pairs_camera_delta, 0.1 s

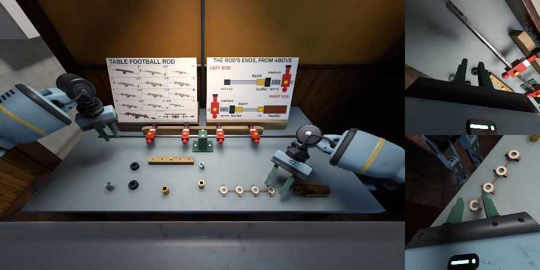R 261 185 489, -48 86 16, -74 -49 46, 42. L -368 6 546, 0 69 73, 88 -34 32, 24. Base. Head 0 46. Camera 1430, 0 -69 -72

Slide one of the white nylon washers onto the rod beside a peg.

R: position x=+0 y=+2 z=+2 rotation rx=-0.1 ry=+0.1 rz=+0.0 | L: position x=+0 y=+0 z=+0 | base forward=+0 left=+0 turn_left=+0.0
